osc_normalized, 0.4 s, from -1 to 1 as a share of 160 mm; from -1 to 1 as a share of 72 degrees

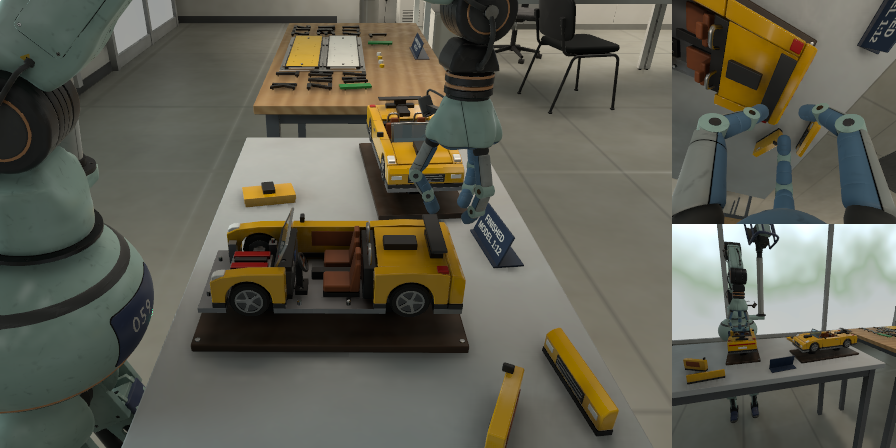R 533 33 193, -1 -6 -100, 100 -7 0, 41, tips 0 -29 147, 24 14 147, -25 14 147. Base. Camera 384 -654 550, -2 87 -49, 100 2 0

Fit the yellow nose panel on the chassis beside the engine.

[0.218, -0.224, -0.162, 0.003, -0.028, -0.513, 0.41, 0.000, 0.000, 0.000, 0.000, 0.000, 0.000, 0.000, 0.000, 0.000, 0.000, 0.000, 0.000]
